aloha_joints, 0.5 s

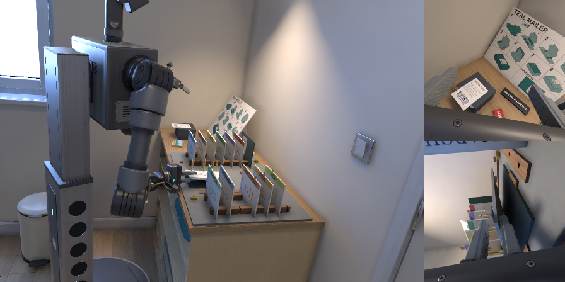R joints -19 17 -61 109 67 5 -98, 346 -163 54, 99 -9 -9, -10 -14 -99, 18. L joints 26 -3 19 131 -31 -95 21, 584 342 320, 85 20 -49, 24 -97 2, 110. Torso joints 803. Base. Camera -417 -1123 652, 62 71 -33, 77 -62 12
[0.456, -0.052, 0.330, 2.290, -0.542, -1.665, 0.374, 1.00, -0.335, 0.290, -1.062, 1.905, 1.175, 0.089, -1.709, 0.16, 0.803, 0.000, 0.000, 0.000]

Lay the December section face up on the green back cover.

[0.456, -0.053, 0.331, 2.291, -0.541, -1.665, 0.372, 1.00, -0.394, 0.295, -1.090, 2.005, 1.203, -0.058, -1.800, 0.16, 0.803, 0.000, 0.000, 0.000]
